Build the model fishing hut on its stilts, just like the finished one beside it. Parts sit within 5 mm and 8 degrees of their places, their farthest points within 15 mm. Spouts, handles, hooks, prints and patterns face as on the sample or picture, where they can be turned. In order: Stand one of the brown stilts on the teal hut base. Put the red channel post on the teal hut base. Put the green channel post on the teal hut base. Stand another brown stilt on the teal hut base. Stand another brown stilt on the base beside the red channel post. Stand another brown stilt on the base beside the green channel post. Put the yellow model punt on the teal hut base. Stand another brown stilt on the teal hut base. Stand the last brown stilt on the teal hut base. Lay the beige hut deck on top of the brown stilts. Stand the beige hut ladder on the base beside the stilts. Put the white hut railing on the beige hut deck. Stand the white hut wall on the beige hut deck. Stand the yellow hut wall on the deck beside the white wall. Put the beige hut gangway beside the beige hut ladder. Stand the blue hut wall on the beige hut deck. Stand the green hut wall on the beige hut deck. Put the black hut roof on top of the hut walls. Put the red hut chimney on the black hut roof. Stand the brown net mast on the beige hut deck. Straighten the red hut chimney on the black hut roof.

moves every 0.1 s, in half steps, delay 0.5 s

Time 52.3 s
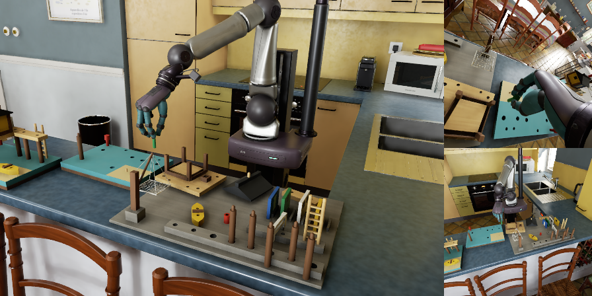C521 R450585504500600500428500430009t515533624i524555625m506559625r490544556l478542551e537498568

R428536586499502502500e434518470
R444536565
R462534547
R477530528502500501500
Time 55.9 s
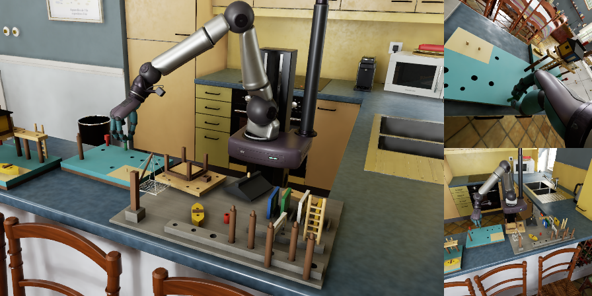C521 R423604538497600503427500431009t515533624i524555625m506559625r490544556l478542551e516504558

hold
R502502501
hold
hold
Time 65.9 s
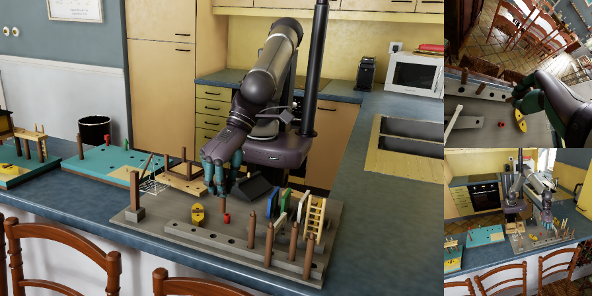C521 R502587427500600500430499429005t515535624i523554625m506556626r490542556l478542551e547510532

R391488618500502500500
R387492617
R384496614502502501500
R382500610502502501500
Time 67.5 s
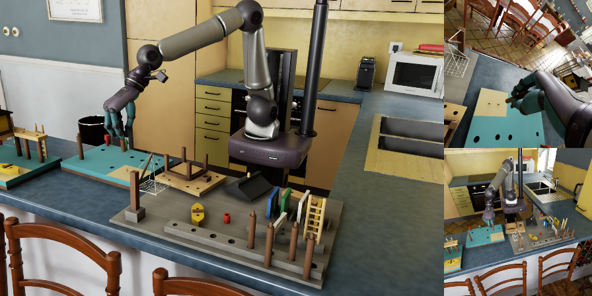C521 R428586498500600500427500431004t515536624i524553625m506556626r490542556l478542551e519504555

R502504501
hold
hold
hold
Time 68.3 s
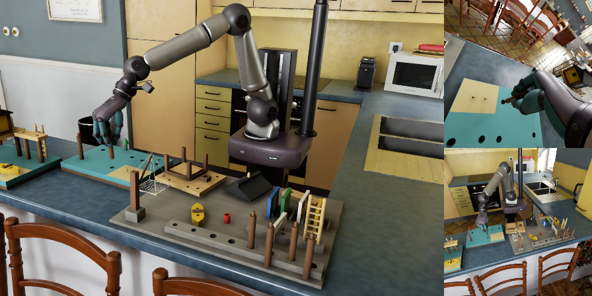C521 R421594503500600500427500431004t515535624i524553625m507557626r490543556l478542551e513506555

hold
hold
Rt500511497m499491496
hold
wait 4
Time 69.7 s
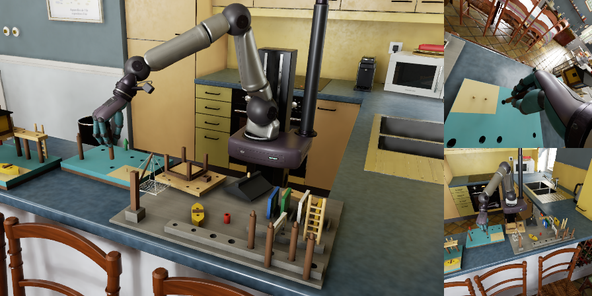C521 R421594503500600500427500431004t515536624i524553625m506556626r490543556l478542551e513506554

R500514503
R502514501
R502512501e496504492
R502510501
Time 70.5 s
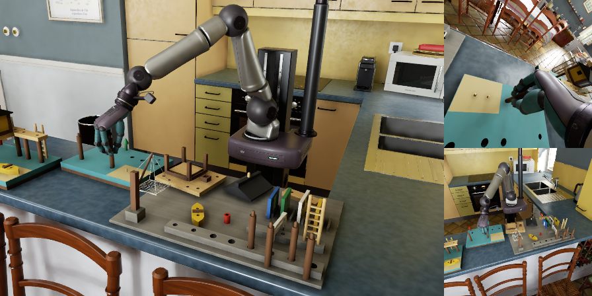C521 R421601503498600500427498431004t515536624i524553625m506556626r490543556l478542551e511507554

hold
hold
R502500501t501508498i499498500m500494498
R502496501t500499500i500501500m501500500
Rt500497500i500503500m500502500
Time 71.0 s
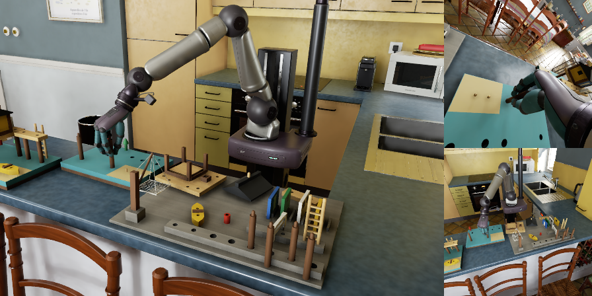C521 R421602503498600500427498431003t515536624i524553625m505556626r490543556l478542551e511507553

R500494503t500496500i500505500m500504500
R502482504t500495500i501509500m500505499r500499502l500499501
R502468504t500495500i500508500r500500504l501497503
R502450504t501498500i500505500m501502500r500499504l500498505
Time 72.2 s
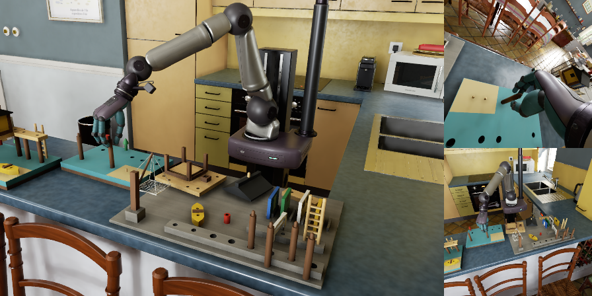C521 R421592503498600500427498431017t515530624i524563625m506563626r490540562l478539556e515505555

R502502501t500503499i499497499m500498499
R503508503t500507497i499497498m499496497r500500498l500500499
R503516503t501511496i499497498m499496497r500500497l501500497
R503520505m499495497
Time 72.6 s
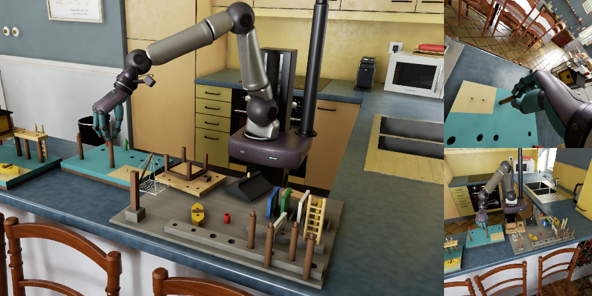C521 R421589503498600500427498431006t515535625i524557626m506556626r490540566l479539559e516504555

R503524505t501510497i499495499m500495498r500500497
R503528505t501510497i498494498m500495498r500500497l500500497
R502532504t501510496
R503538505t501511496r500500497
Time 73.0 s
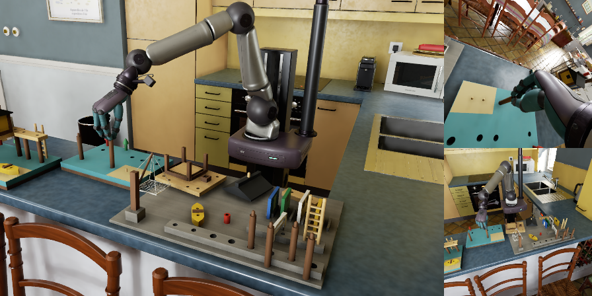C521 R421589503498600500427498431000t515538625i524552625m506554626r490540566l479539559e516504555

R502542507i498494498m500495498r500500497l500501498
R502546507l500501498
R502548507m500496498r499501497l500501498
hold
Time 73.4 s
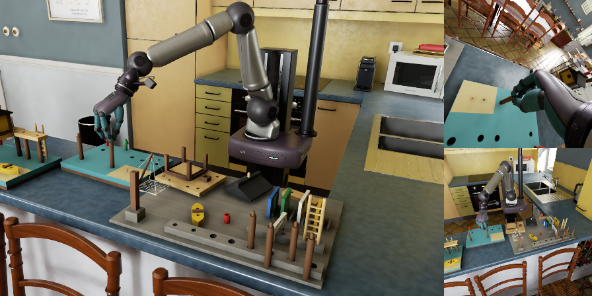C521 R421590503497600499427497431000t515540624i524553625m506553625r491540562l479539556e515505555

R503538505
Rr500501499l500501499
hold
hold
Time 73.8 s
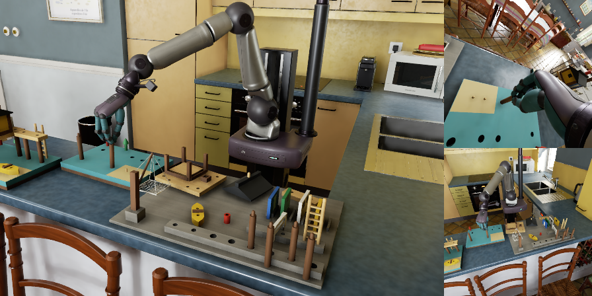C521 R421593504497600498427496431000t515540624i524553625m506552624r491540559l479540553e514505555

R502518501r500501499l500501499
R498504499
R498500499
hold
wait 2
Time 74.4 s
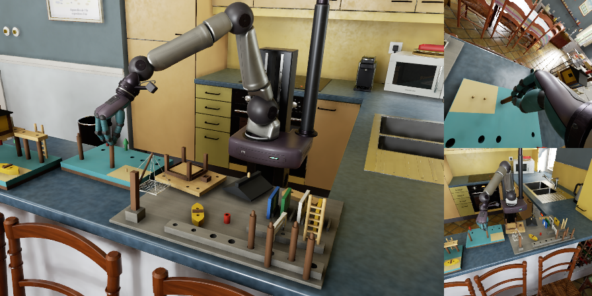C521 R421593504496600498427496431000t515540624i524553625m506552624r490542557l478541551e514505556

R500502503
R499502504
R499500504
R499498504t501508498i499495498m500497499
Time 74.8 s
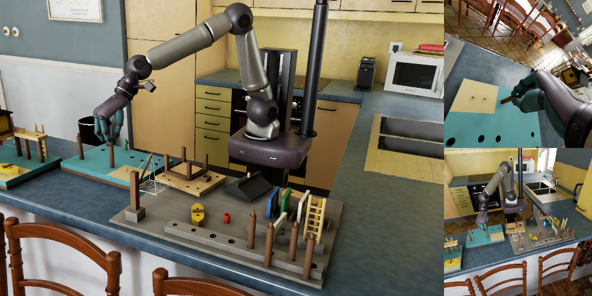C521 R421593503498600499427498431000t515540624i524554626m506552624r490542556l478542551e514505555

R499498504t500503499i500498499m500499499
Rt500499500i500501500m500501500
Rt500497500i500503500m500504500
R500498503t500495500i499505500m500506500
Rt500493500i499508500m500509501r500500503l500498503
Rt500495500i500507499r500499504l500499503
Ri500503500r500498507l501498506
Rr500500504l501499503
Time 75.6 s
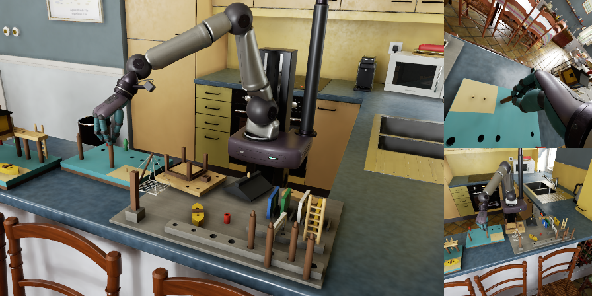C521 R421592503498600500427498431000t515539624i525554626m506552624r490542556l478542551e514505555

R502498501i500499500r500500504
R502494501i500499500r500500502l500500502
R502486501i500499500r500500502
R502474501r500500502
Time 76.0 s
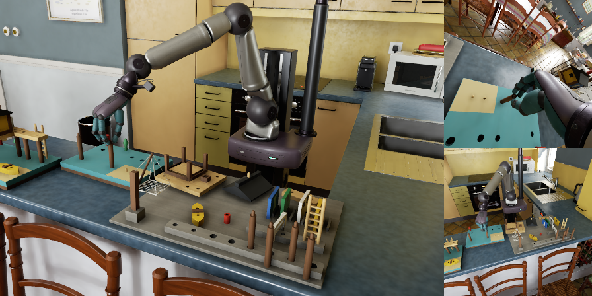C521 R421592504498600500427498431013t515533624i524562626m506560625r490542558l478541553e514505555

R507460495l500500502
R516450487t500494500i500505500m501505500r500499501
R536448468r500499501
R556450450l501499501
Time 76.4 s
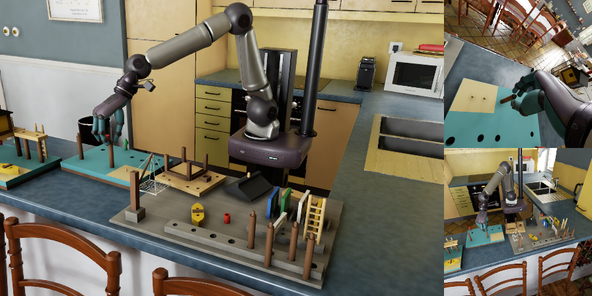C521 R421592504498600500427498431014t515532624i524562625m506561625r490541564l478540557e515505555

R578454429m500502500
R594460416500498500500
R605468405
R610476399
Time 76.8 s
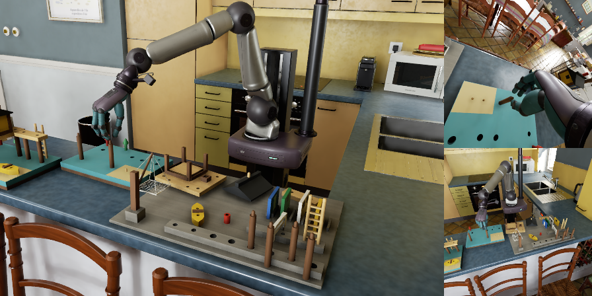C521 R422585502498600500427498431019t515530624i524564626m506564625r490541566l478540559e518504556

R614482394
R616486393500498497500
R618488393
R618492393
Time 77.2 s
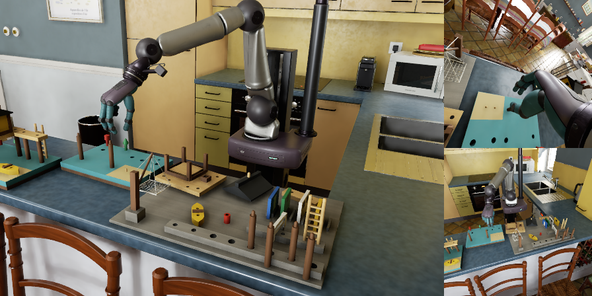C521 R435578490498600500428498431025t515527624i524566626m506567625r490540566l479539560e527501556

R618496393
R617498391
R617502391500498500500e537518445
R617504391e539524439
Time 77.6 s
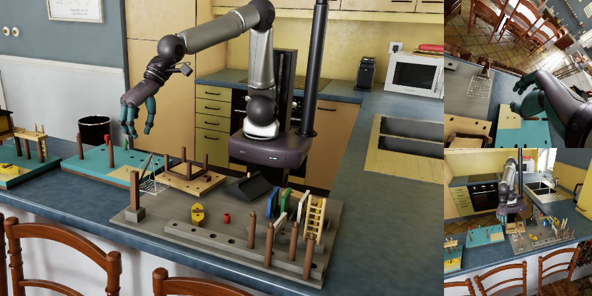C521 R452575474498600500428498430025t515527624i524566626m506567625r490540566l479539560e532501554

R617508394
R617510394498498499500
R614514394
R613516396500498497500
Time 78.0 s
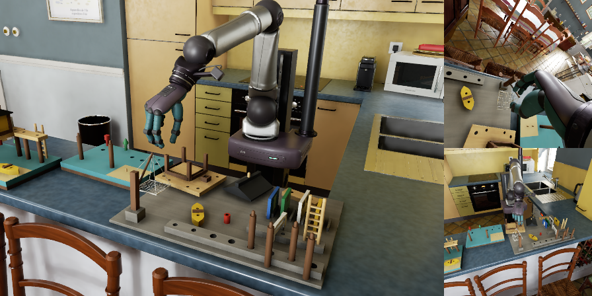C521 R474575453499600500429499430025t515527624i524566626m506567625r490540566l479539560e539503546

R606522401
R599526410
R585528424
R569530437
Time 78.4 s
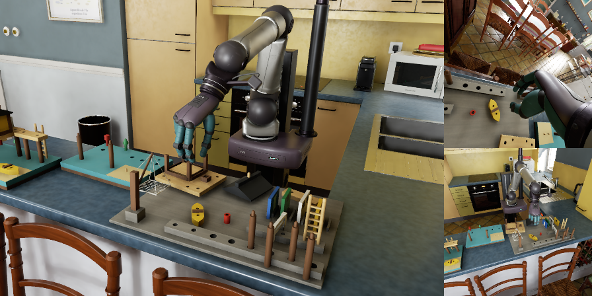C521 R494576434499600500429499429025t515527624i524566626m506567625r490540566l479539560e546508535

R549530455
R532530470
R517522485
R508514496
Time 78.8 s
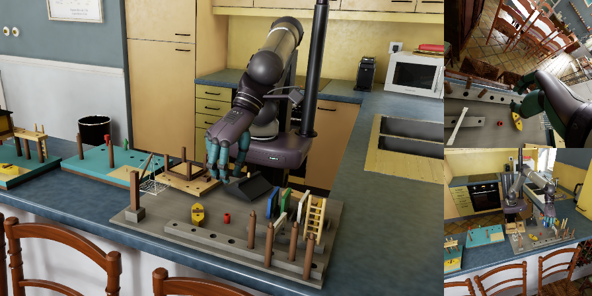C521 R512580417500600501430500429025t515527624i524566626m506567625r490540566l479539560e551517523

R502506501
R500502503
hold
hold
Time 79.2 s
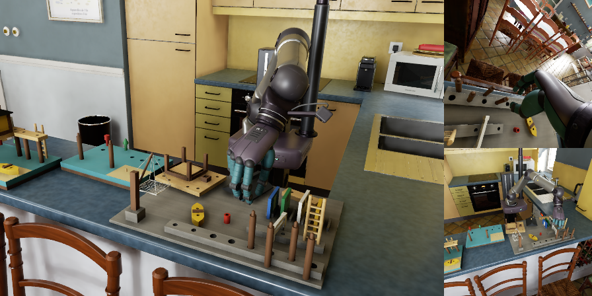C521 R520585409500600500430500429025t515527624i524566626m506567625r490540566l479539560e554522518

hold
hold
R497498503
R496498505
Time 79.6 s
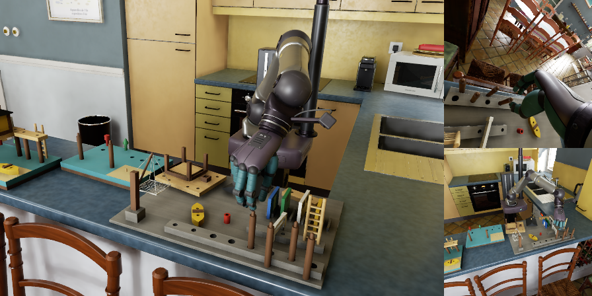C521 R521587409500600500430500429025t515527624i524566626m506567625r490540566l479539560e554522517

hold
hold
R497498503
hold
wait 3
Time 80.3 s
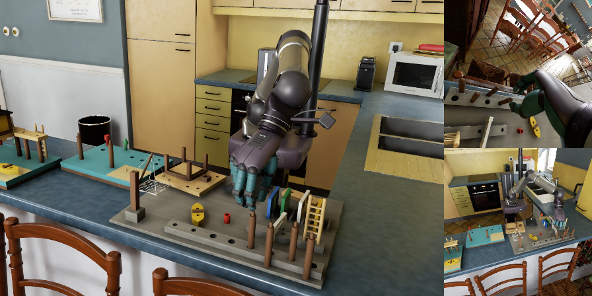C521 R521587409500600500430500429025t515527624i524566626m506567625r490540566l479539560e554522517

hold
R500506503
R500516503
R499536504
R499552504
R497566503
R497572503
R497564503
R499552504t500504500i500494500m500495500
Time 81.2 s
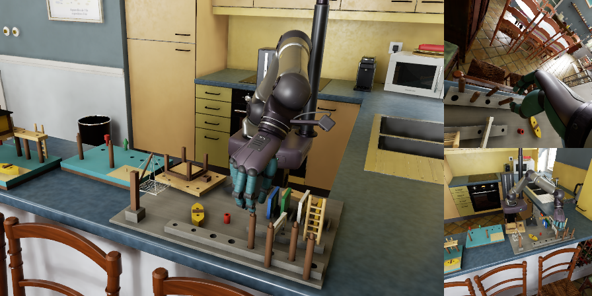C521 R521589409500600500430500429025t515527624i524566626m506567625r490540566l479539560e554522517

R500530503
R500518503i500494499m500495500
Rt500503500i500494499m500495500
Rt500503500i500495500m500495500
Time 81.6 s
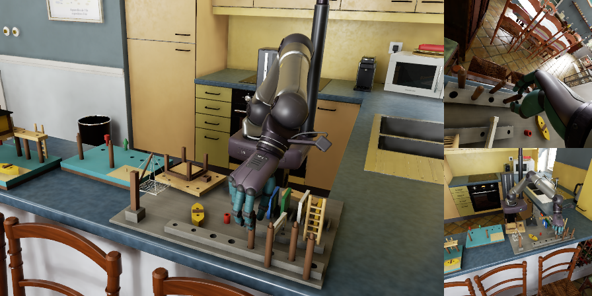C521 R521601409500600500430500429025t515527624i524566626m506567625r490540566l479539560e555525515

Rm500495500
Rt500503500i500496500m500495500
Rt500504500i500495500m500495500
Rt500499500i500495500m500500499
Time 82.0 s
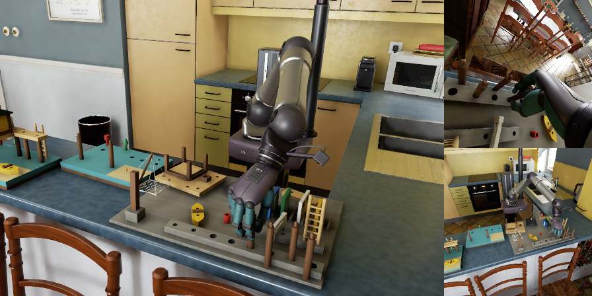C521 R521606409500600500430500429015t515530624i524560625m506562625r490540566l479539560e556526514

Rt500505499i499498499m500498498r500500499l500500499
Rt501511497i498497498m499495497r500500497l500500498
Rt501513496l501500497
Rt501512496i499496498m499493498r500500497
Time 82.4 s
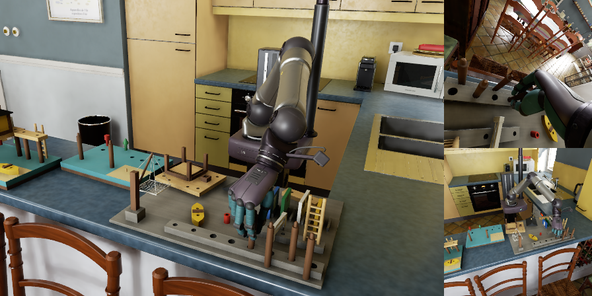C521 R521606409500600500430500429007t515533624i524554626m507556626r490540566l479539560e556527514

Ri499495498r500500497l501501497
Rt500510497i499494498r500500497
R497492503m500493497r500500497l500500498
R499484504r500500497l500500498
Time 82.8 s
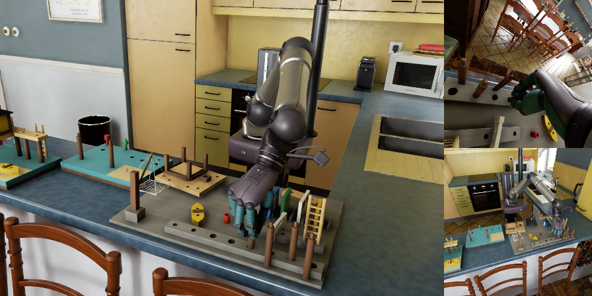C521 R521606409500600500430500429005t516534624i523553625m506556625r490540564l479539558e556527514

R499470504
R498454506r500501497l500501498
R489440514
R472430531500502500500
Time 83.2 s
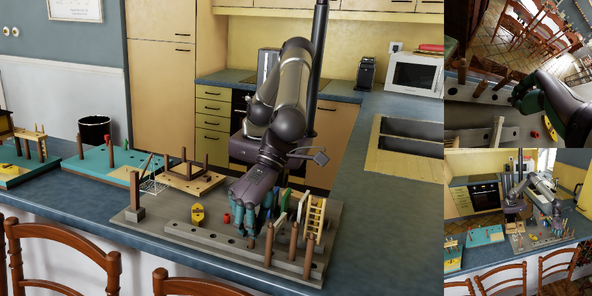C521 R521606409500600500430500429004t516535624i523553625m506556626r490540561l479540555e556527514

R451430553500504500500t499511497i499496498r499501499l500501499
R432434574500506500500
R417442592500508500500
R404450605500510500500r500502499l500501499
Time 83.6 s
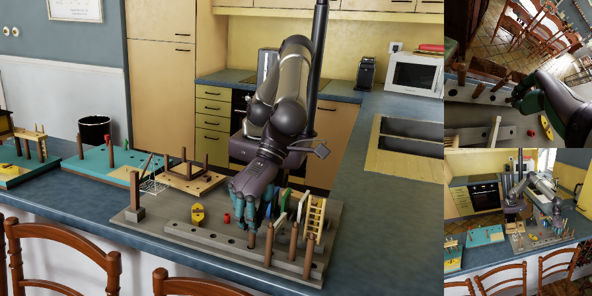C521 R520599410500600500430500429004t516535624i523553625m506555626r491541557l479540553e555524516

R397460614500510500500
R393468619500510500500
R393476622501510498500
R392480621501510498500
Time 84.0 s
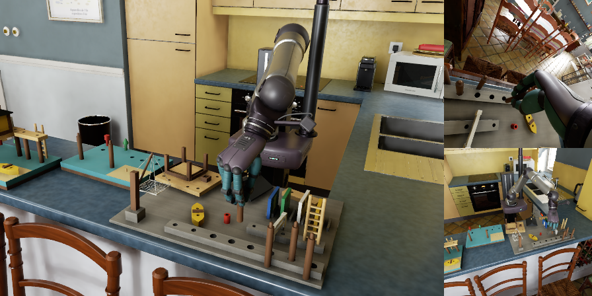C521 R512590418500600500428500430004t515535624i523553625m506556626r490541557l478541552e553518522

R390484622500510500500
R392488621500510500500
R390490622500510500500
R390494622502510501500
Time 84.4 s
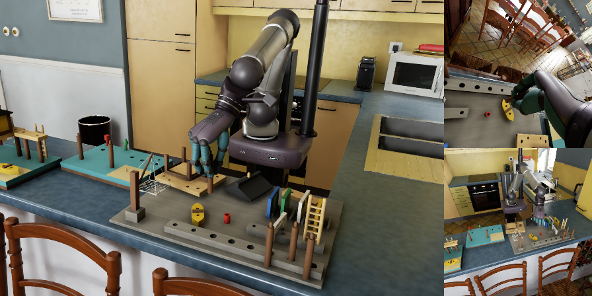C521 R495583437500600500424500435004t515535624i523553625m506556626r490543556l478542551e548509535

R390496622502510501500
R390498622502510501500
R390500622500512500500
R390504622500512500500
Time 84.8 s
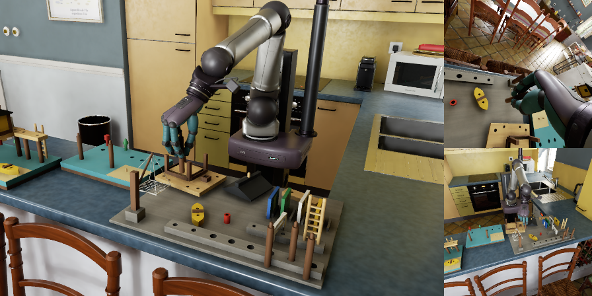C521 R477581457500600500421500439004t515535624i523553625m506556626r490543556l478542551e542503547

R393506622500512500500
R393508622500510500500
R393510622500510500500t499512496m500492496
R390512622502510501500t499511496i499497499m500493496
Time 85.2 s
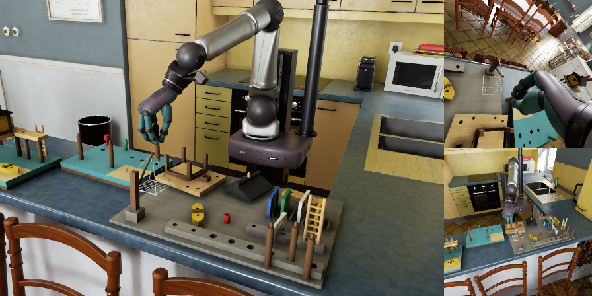C521 R458580477500600500417500444004t515535624i523553625m506556626r490543556l478542551e538501555

R392514621500510503500t499512496m500492496
R393518619499510502500t499513496i499496499m499491496
R398522616499510502500t499515495i499494498m499490495
R403526609500510500500
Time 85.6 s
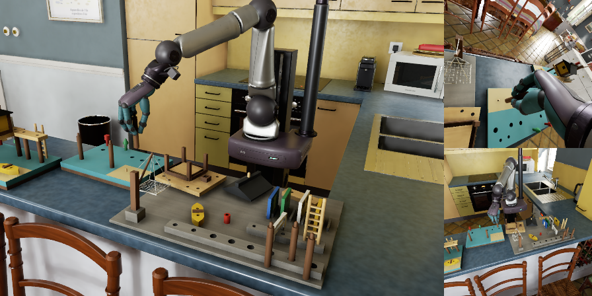C521 R440581497501600500414501450004t515535624i523553625m506556626r490543556l478542551e533500558

R415528598500508500500e434520495
R427530583500508500500
R444530565t499514495i499496498
R461528548t499512496i499497499m499491496
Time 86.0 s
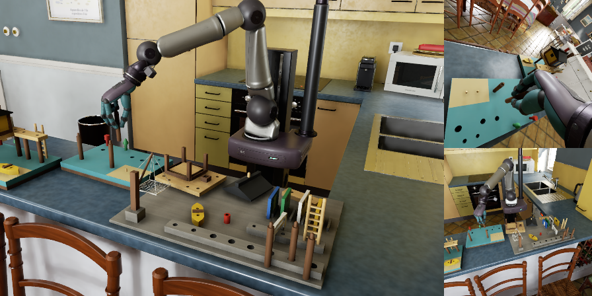C521 R419585520500600500411500455004t515535624i523553625m506556626r490543556l478542551e522502558

R476524529500502503500t499510496i499498499m500492496
R489518517
Rt499510497m500492496
R502504504
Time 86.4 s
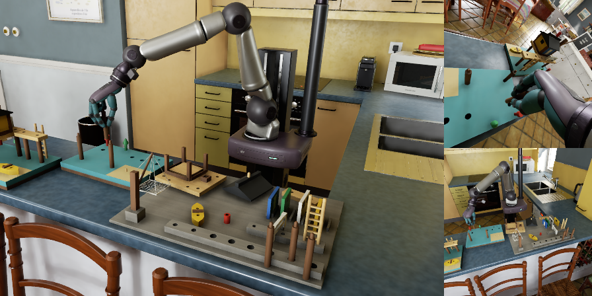C521 R407589533501600500409501459004t515535624i524552625m506556625r490543556l478542551e513505557

hold
hold
hold
hold
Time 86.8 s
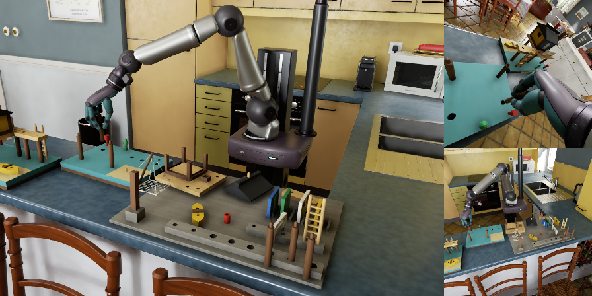C521 R402593538500600500408500460005t515535624i523553625m507556625r490543556l478542551e508507558

hold
hold
R503498500
R506498499
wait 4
R502498501498500499500
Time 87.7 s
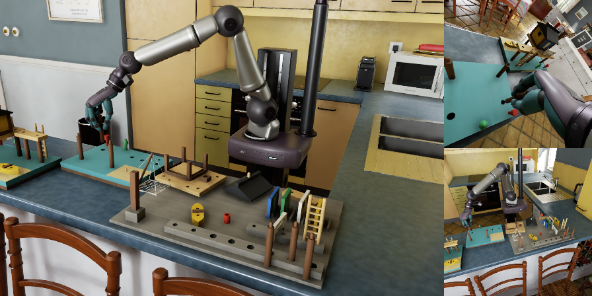C521 R402594538500600500408500460005t515535624i523553625m507556625r490543556l478542551e507507558

hold
hold
hold
hold
hold
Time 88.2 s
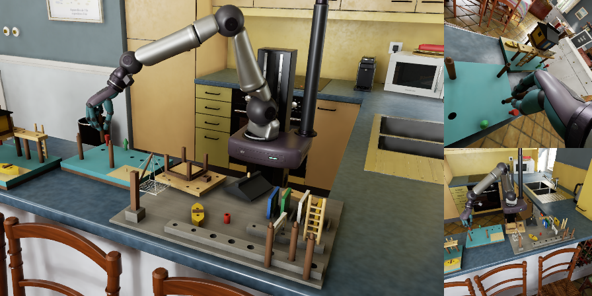C521 R403594538500600500408500460005t515535624i523553625m507556625r490543556l478542551e508507558

hold
R502510501502500504500
R500522500503500505500
R500530500503500505500
R502528501
R503522503t500511496i500499500
R502518501
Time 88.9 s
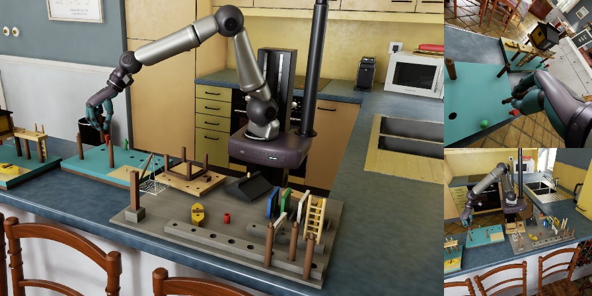C521 R403594538500600500408500460005t515535624i523553625m507556625r490543556l478542551e508507558

R502516501
R502514501
R502512501
R503510503
